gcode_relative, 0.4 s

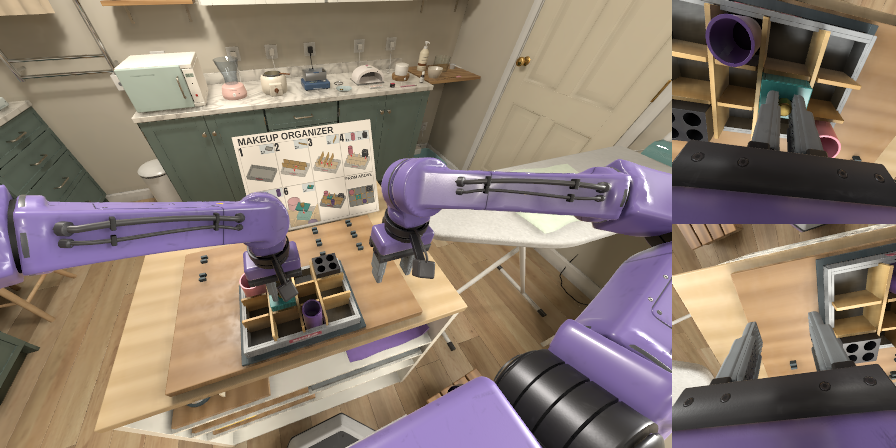R 342 -238 167, 0 0 -100, 8 100 0, 52. L 409 -17 117, -2 3 -100, 7 100 3, 14. Base. Camera 125 -30 585, 65 -26 -71, -37 -93 0

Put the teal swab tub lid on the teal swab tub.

T2 G91 G1 X-0.1 Y0.2 Z-1.4 A-0.6 B-0.7 C0.0 S0.0
